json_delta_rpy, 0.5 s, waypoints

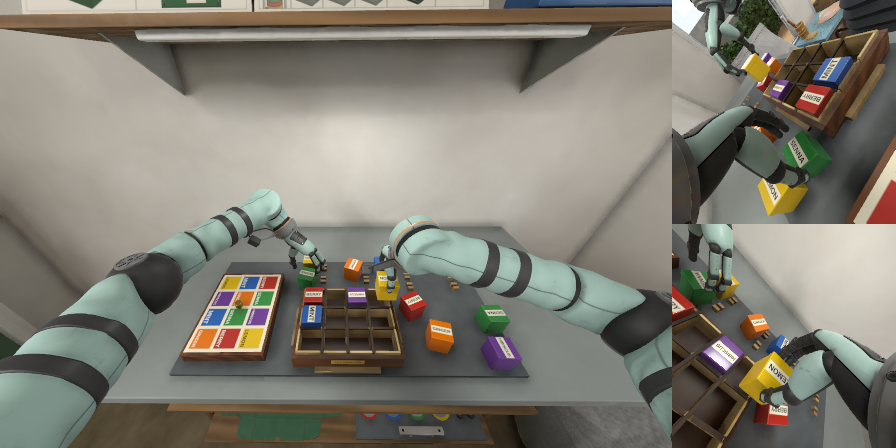R 525 -90 141, -1 -1 -100, 100 4 -1, 41, tips 13 9 105, 20 62 105, 5 63 105. L 605 118 81, 0 0 -100, 23 97 -1, 58, tips 13 -4 104, 20 -74 106, 6 -75 106. Base. Camera 160 6 537, 83 5 -56, 6 -100 -1

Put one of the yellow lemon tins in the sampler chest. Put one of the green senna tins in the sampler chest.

{"right": {"position": {"x": 9.1, "y": 16.5, "z": -14.0}, "rotation": {"roll": 0.6, "pitch": 0.2, "yaw": -0.8}, "grip": 0.33, "thumb": {"thumb_x": 0.7, "thumb_y": 12.0, "thumb_z": -0.9}, "index": {"index_x": -0.9, "index_y": -5.4, "index_z": -0.8}, "middle": {"middle_x": -0.2, "middle_y": -5.7, "middle_z": -1.2}}, "left": {"position": {"x": 0.6, "y": 0.0, "z": -0.1}, "rotation": {"roll": 0.1, "pitch": 0.0, "yaw": 0.0}, "grip": 0.73, "thumb": {"thumb_x": 0.1, "thumb_y": 0.9, "thumb_z": 0.0}, "index": {"index_x": -0.1, "index_y": -0.7, "index_z": 0.0}, "middle": {"middle_x": 0.0, "middle_y": -0.2, "middle_z": 0.0}}, "base": {"forward": -0.4, "left": -0.1, "turn_left": 0.0}}
